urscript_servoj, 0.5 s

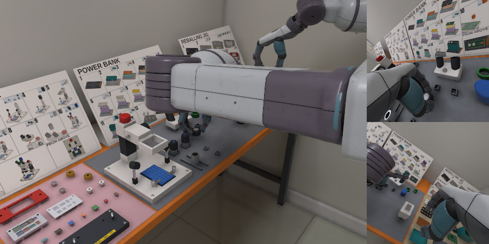R joints 104 84 -73 121 65 -63 42, 654 -422 224, -1 0 -100, 100 1 0, 41, tips 22 27 153, 30 89 155, 6 89 154. L joints 112 3 -103 80 54 -97 125, 774 -138 43, 0 0 -100, -70 -71 0, 24, tips 22 -35 153, 30 -78 155, 6 -81 154. Torso joints 407. Base. Camera 129 645 608, 59 -66 -47, -75 -66 -2
servoj([1.8135, 1.4579, -1.2780, 2.1136, 1.1430, -1.1018, 0.7399]) # right
rq_move(167) # right
set_thumb([0.022, 0.027, 0.153]) # right
set_index([0.030, 0.089, 0.155]) # right
set_middle([0.006, 0.089, 0.154]) # right
servoj([1.9574, 0.0586, -1.7934, 1.3953, 0.9453, -1.6979, 2.1864]) # left
rq_move(203) # left
set_thumb([0.022, -0.035, 0.153]) # left
set_index([0.030, -0.078, 0.155]) # left
set_middle([0.006, -0.081, 0.154]) # left
set_torso([0.407])
set_base([0.000, 0.000, 0.0000])

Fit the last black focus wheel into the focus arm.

set_index([0.029, 0.089, 0.155]) # right
servoj([2.0949, 0.0863, -1.6970, 1.4675, 1.0527, -1.8130, 2.1351]) # left
rq_move(237) # left
set_thumb([0.024, -0.059, 0.146]) # left
set_index([0.029, -0.063, 0.150]) # left
set_middle([0.006, -0.072, 0.151]) # left
set_base([0.000, 0.000, -0.0003])
